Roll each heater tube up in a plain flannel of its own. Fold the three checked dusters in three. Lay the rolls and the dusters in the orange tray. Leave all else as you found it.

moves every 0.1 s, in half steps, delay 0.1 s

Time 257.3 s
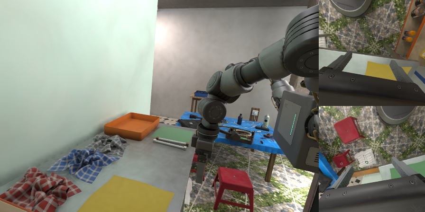C512 R622565566500600500463500407110e681471561 L543583380500600499463500407110e572482334

hold
R500498500 L500498500
R500492500e500492500 L500492500e500492500
R500482500e500482500 L500484500e500484500
R500474500e500474500 L500476500e500474500
R502468499e500468500 L500468500e500468500
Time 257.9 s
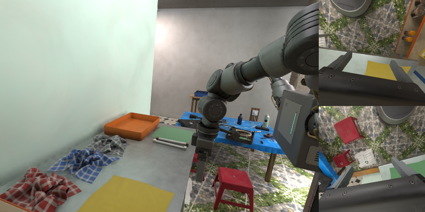C512 R622562566500600500463500407110e681468561 L542580380500600499463500407110e572479334

R502462499e500462500 L500460500e500462500
R500454500e502458499 L500454500e502456499
R500448500e503454497 L500448500e504452499
R500450500e501454497 L500450500e504454499
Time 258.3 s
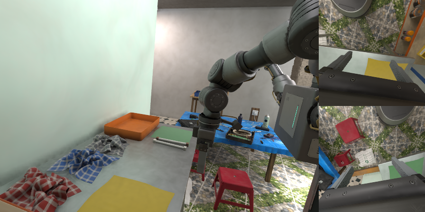C512 R622553566500600500463500407110e682459561 L542571380500600499463500407110e572470334

R500456500e500458500 L502456499e500458500
R500462500e498460501 L502460499e500460500
R500460500e500458500 L500460500e500458500
R500458500e500458500 L500458500e500458500
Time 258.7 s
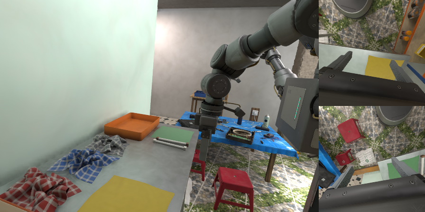C512 R622545566500600500463500407110e682452561 L543563380500600499463500407110e572463334

R500456500e500458500 L500456500e500458500
R500458500e500458500 L500458500e500458500
R500458500e500458500 L500458500e500458500
R500460500e500458500 L500460500e500458500
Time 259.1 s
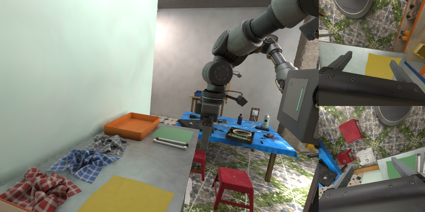C512 R622535566500600500463500407110e682441561 L543553380500600499463500407110e573452334

R500460500e500460500 L500460500e500460500
R500460500e500460500 L500460500e500460500
R500460500e500460500 L500460500e500460500
R500462500e500460500 L500460500e500460500
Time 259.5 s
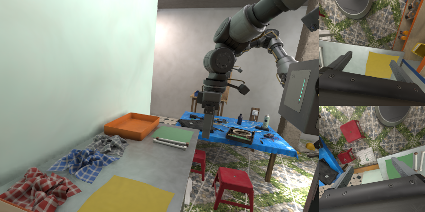C512 R622526566500600500463500407110e681432561 L542544380500600499463500407110e573443334

R502462499e501460502 L500462500e500460500
R502456499e500458500 L500458500e500458500
R500458500e500458500 L502458499e500458500
R500458500e500458500 L500456500e500458500
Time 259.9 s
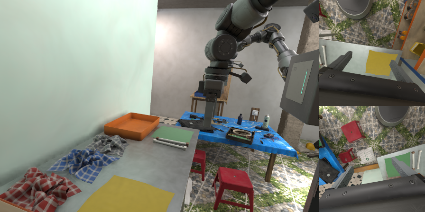C512 R622518566500600500463500407110e682426561 L542536380500600499463500407110e572437334

R500460500e498458501 L500460500e500458500
R500458500e500458500 L500460500e500458500
R500458500e500460500 L500458500e500460500
R500460500e501460502 L500460500e500460500
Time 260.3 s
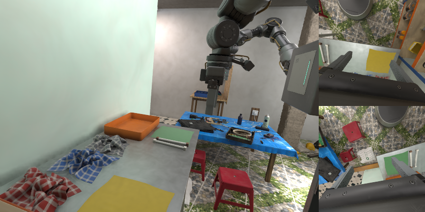C512 R622510566500600500463500407110e681417561 L543528380500600499463500407110e572428334

R500460500e500460500 L502460499e500460500
R500460500e500460500 L502460499e500460500
R500460500e500460500 L500460500e500460500
R500460500e500460500 L500460500e498460501
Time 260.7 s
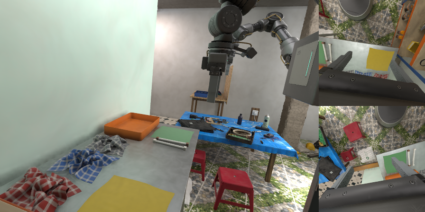C512 R622500566500600500463500407110e681406561 L543518380500600499463500407110e573417334

R500458500e500458500 L500458500e500460500
R502460499e500460500 L500460500e500460500
R502462499e501460502 L500462500e498460501
R500466500e498462505 L500466500e496462501
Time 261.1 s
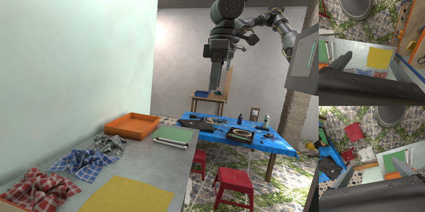C512 R622491566500600500463500407110e682398561 L543509380500600499463500407110e572408334

R500474500e496468506 L500474500e494468500
R500484500e499478503 L500484500e496480500
R500490500 L500492500
hold
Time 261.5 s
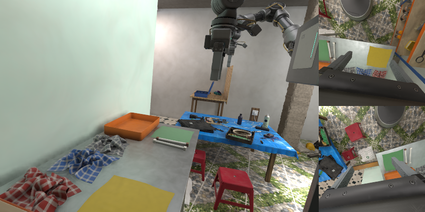C512 R622487566500600500463500407110e681393562 L543505380500600499463500407110e571404334

hold
hold
hold
R500500500 L500498500
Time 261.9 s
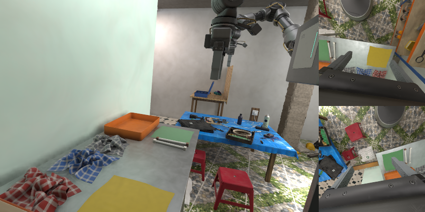C512 R622486566500600500463500407110e681393561 L543504380500600499463500407110e572404334

B500500496
B500500486
B500500471
R503500503 L501498504 B500500457
B500500446
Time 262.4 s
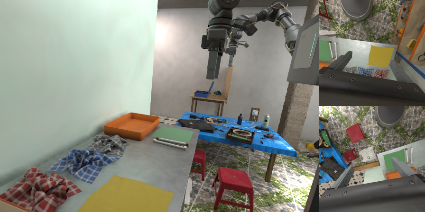C512 R629486568500600500458500409110e691393561 L540504388500600500458500409110e565404343

L501498506 B500500436
R504500503 B500500430
B500500425
R503498498 L502498499 B500500426
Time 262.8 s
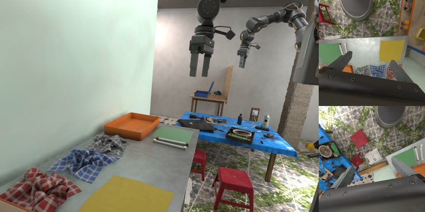C512 R654486575500600500443500418110e711393558 L536504413500600499443500418110e554404361

B500500427
B500500432
B500500440
B500500449
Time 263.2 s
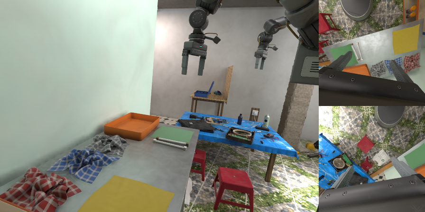C512 R687486577500600500427500431110e739393548 L537504444500600499427499432110e543403389

R497498500 B500500462
R496498499 L498500496 B500500476
hold
R494498498 L496502495 B506500498
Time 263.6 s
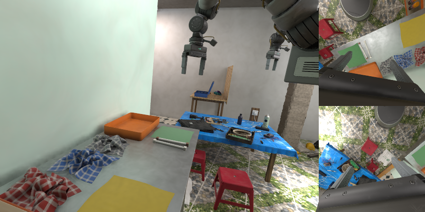C512 R706486576500600500419500441110e754393540 L540504461500600499419499441110e540403407

B516500501
B528500500
B539500500
B549500500
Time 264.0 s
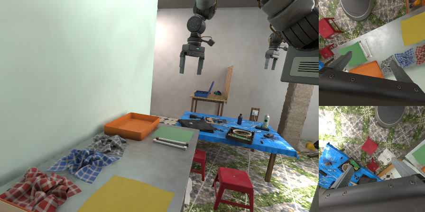C512 R701486581500600501419500441110e747393549 L535504466499600500419500441110e534404415

B558500500
B562500500
R498500499 B566500500
B566500500
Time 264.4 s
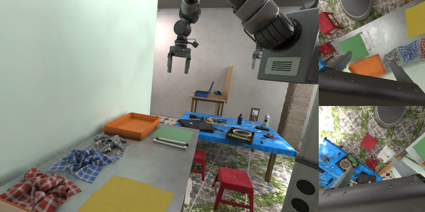C512 R686486602500600500419500441110e732393570 L520504488500600499419499441110e518404436

B567500500
B563500500
B558500500
B550500500
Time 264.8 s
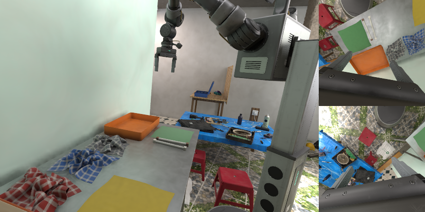C512 R669487625500600500419500441110e716393592 L503504510500600499419500441110e502404458

B542500500
B531500500
B519500500
B508500501
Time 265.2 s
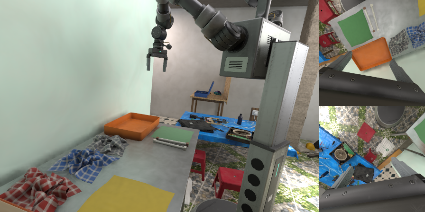C512 R659487638500600500419500441110e707393603 L494505524500600499419500441110e494404469

B502500507
B499500519
R500498497 L501498496 B499500535
L495502496 B500500548
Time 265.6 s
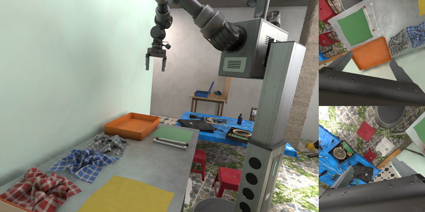C512 R654486639500600500421500438110e701393607 L493504519500600499421499438110e495404462

B500500559
R492500500 B500500567
R497498497 L500500497 B500500573
B500500575
